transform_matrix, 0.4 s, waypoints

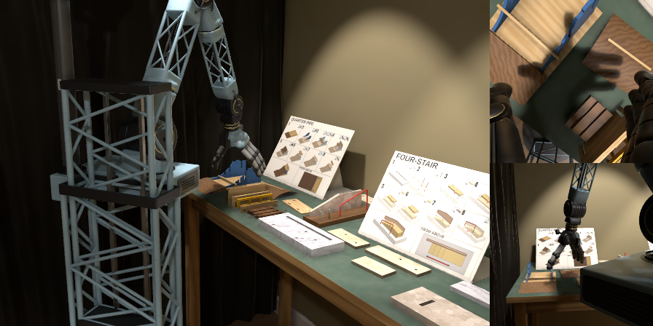R 584 -79 958, 28 -2 -96, 3 -100 3, 152, tips 0 -101 171, 30 99 174, 0 99 173, -30 99 173. Camera -1328 -897 1505, 90 37 -25, 38 -92 1
matrix: 0.961 0.032 0.276 0.584 0.039 -0.999 -0.018 -0.079 0.275 0.028 -0.961 0.958; gripper: 0.152; thumb: 0.000 -0.101 0.171; index: 0.030 0.099 0.174; middle: 0.000 0.099 0.173; ring: -0.030 0.099 0.173

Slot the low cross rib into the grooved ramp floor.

matrix: 0.814 0.475 0.336 0.475 0.449 -0.880 0.156 -0.179 0.369 0.024 -0.929 0.957; thumb: 0.000 -0.100 0.171; middle: 0.000 0.099 0.174
